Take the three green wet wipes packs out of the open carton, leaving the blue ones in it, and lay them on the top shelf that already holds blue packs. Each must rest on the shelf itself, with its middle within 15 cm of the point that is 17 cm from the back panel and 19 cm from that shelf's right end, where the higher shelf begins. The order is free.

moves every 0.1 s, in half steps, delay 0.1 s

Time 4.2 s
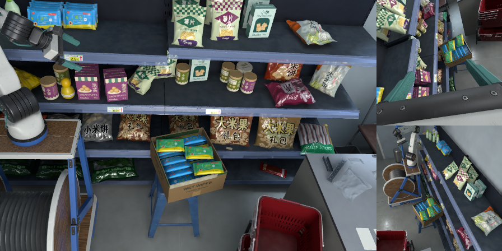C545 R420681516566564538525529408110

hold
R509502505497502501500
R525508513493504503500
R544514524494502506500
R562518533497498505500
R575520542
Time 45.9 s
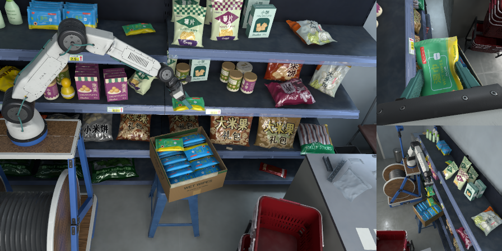C545 R532772573562578503515492401066

R472400497495500497500
R471398499497500498500
R471400499497500498500
R469400500497502498500
R466402503497502498500
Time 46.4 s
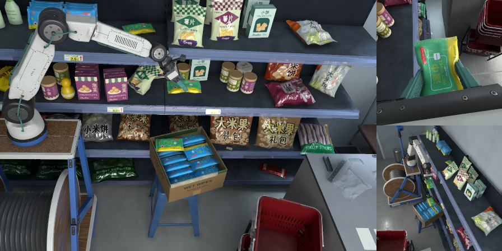C545 R523745572564577500515487402066

R464402506497502498500
R461404511498502499500
R456408515500504500500
R451410520502506501500
R446416528503504502500
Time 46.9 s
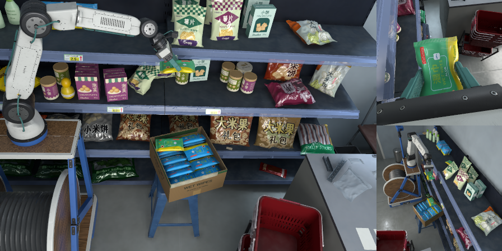C545 R512718575565576497512486402066

R442422535503504502500
R434434544505504503500
R429450548504502505500
R426466537502504508500
R428484527501506510500
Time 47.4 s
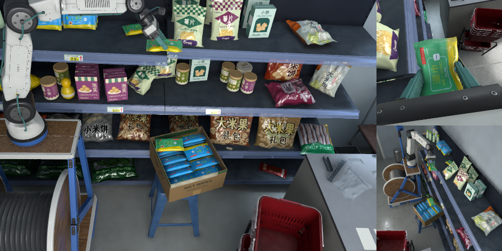C545 R494700586562578497509490401066

R428496543499498509500
R428504569500490507500
R433510585501486505500
R442514589502482504500
R463520590504484500500
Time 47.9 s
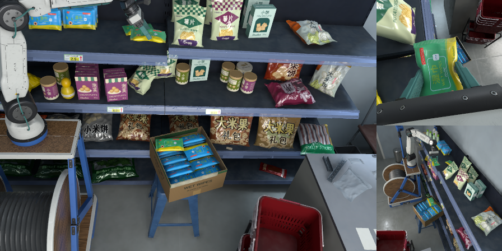C545 R475701603557582501516491402066

R483524590507486497500
R495530597509484496500
R499534599510484494500
R493552589508486498500
R488566570506486501500
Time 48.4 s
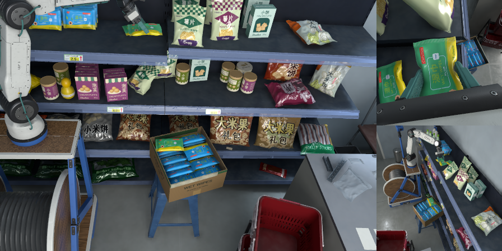C545 R471709629558580515529496404066

R490570543503490502500
R493568519501496503500
R496554507501498503500
R499540502
R500532500502500501500
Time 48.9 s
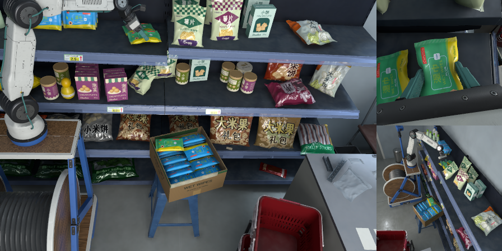C545 R469727638555581520535499406066

R500528500502500501500
hold
R498506499
hold
R500502500
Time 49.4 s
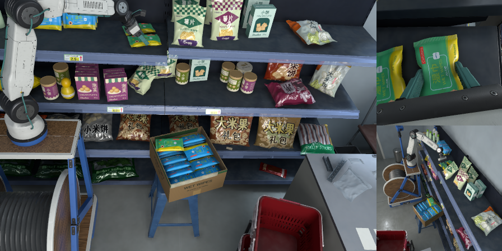C545 R469731637555581520535499406066

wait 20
R500500500
hold
R500500500
hold
hold
R500502500500500500540
R500502500500500500540
R500500500500500500540
R500500500500500500540
R500502500500500500540
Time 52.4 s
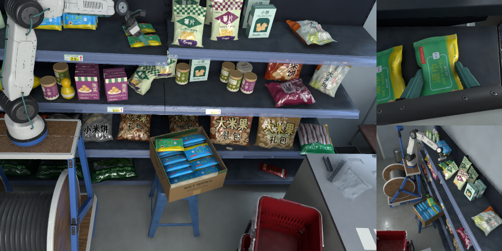C545 R469731637555581520535499406080

R500500500502500501514
hold
R500498500500500500500
hold
hold
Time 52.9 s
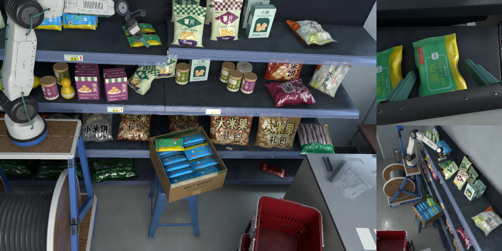C545 R469731638555581520535499406109

hold
hold
R500492500
R500478500
R500456496
R503434490499502497500
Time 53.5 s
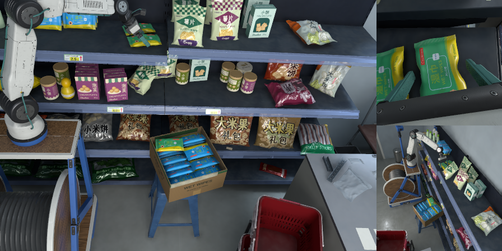C545 R469728637555581520535499406109

R508424472499504495500
R513432443496506495500
R520448416493508496500
R528466403492508498500
R535478399492508498500
